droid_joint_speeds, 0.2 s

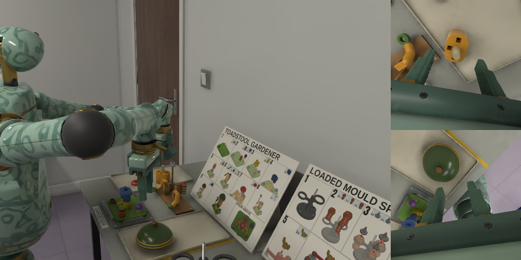R joints 129 58 -118 124 -107 94 -112, 410 -255 196, 0 1 -100, -57 -82 -1, 37. L joints 77 26 -61 73 109 -126 -137, 589 190 104, 0 0 -100, 65 76 0, 66. Torso joints 291. Base. Camera 194 -1164 654, 35 89 -29, 93 -37 1

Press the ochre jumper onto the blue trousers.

[0.00, 0.00, 0.00, 0.00, 0.00, 0.00, 0.00, 0.66, -0.21, -0.04, 0.05, -0.09, -0.32, 0.23, -0.23, 0.40, 0.000, 0.000, 0.000, 0.00]
